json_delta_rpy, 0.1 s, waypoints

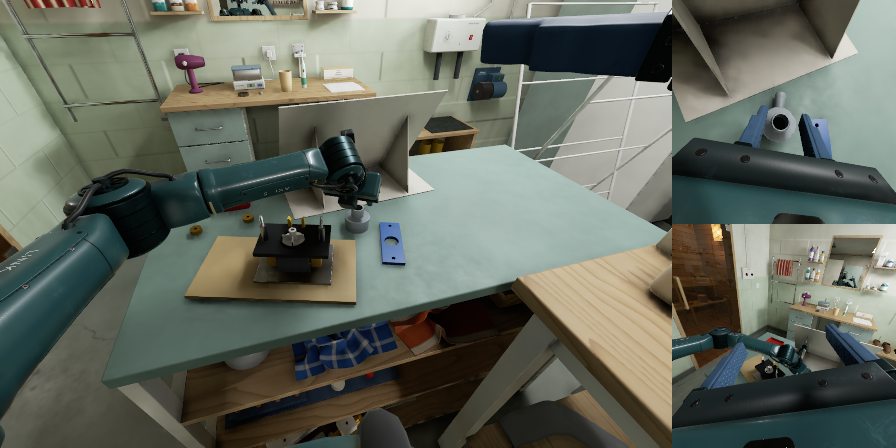R 361 -93 438, 63 78 -7, 75 -58 32, 110. L 654 36 81, 64 -13 -75, -17 -99 2, 44. Base. Camera 114 12 437, 77 11 -62, 14 -99 0

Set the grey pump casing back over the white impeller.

{"left": {"position": {"x": 0.0, "y": 0.0, "z": -8.0}}, "base": {"forward": 0.1, "left": -0.2, "turn_left": 0.0}}
